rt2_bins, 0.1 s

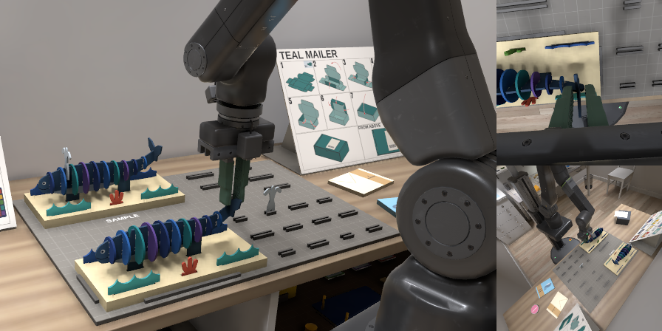R 452 -37 115, 0 0 -100, -17 -99 0, 14. Base. Camera -161 562 487, 65 -67 -35, -69 -72 9

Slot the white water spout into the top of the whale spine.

0 128 128 137 128 128 117 222 128 128 128
